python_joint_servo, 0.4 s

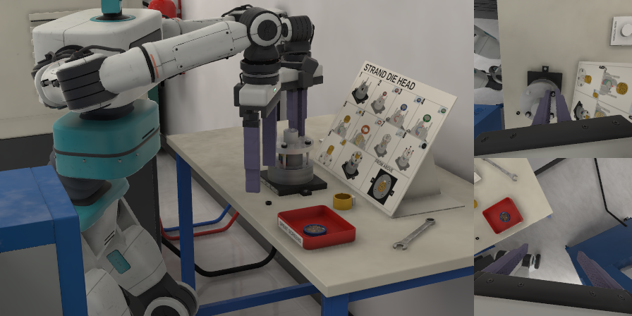R joints 110 57 -94 89 -79 103 -146, 479 -345 225, 0 0 -100, 0 -100 0, 128. L joints 89 52 -83 107 91 -96 -167, 444 238 123, 0 0 -100, 68 73 0, 12. Torso joints 285. Base. Camera 762 -1642 706, -23 92 -32, 97 24 -2
right.servo_j([1.921, 0.991, -1.637, 1.561, -1.379, 1.798, -2.556])
right.gripper.move(0.128)
left.servo_j([1.553, 0.902, -1.446, 1.869, 1.591, -1.680, -2.920])
left.gripper.move(0.012)
torso.move(0.285)
base.move(0.000, 0.000, 0.000)

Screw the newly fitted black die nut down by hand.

left.servo_j([1.559, 0.903, -1.454, 1.869, 1.594, -1.676, -2.933])
left.gripper.move(0.027)
